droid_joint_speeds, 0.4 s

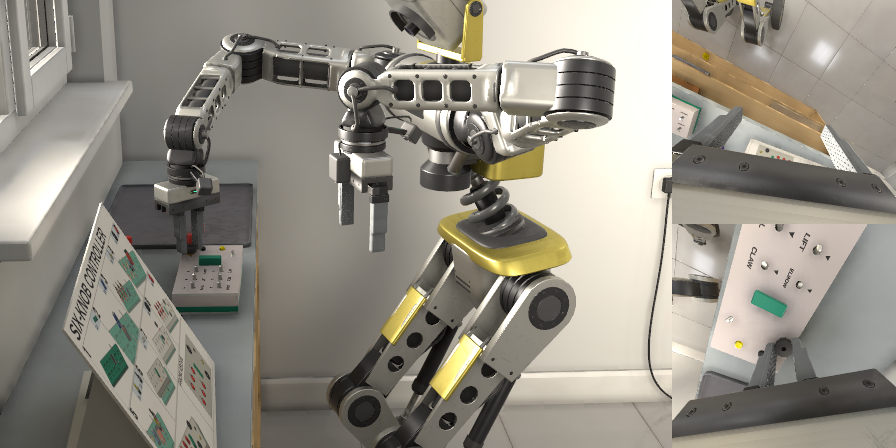R joints 98 29 -112 89 -82 72 -55, 482 -131 63, 0 0 -100, 92 38 0, 23. L joints -14 113 26 126 114 -86 43, 321 311 223, 0 0 -100, 0 100 0, 110. Torso joints 314. Base. Camera 830 1588 710, -33 -89 -33, -94 34 1

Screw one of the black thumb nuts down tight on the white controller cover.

[0.00, -0.01, -0.01, -0.02, 0.01, 0.00, 0.64, 1.00, 0.00, 0.00, 0.00, 0.00, 0.00, 0.00, 0.00, 0.00, 0.000, 0.000, 0.000, 0.000]
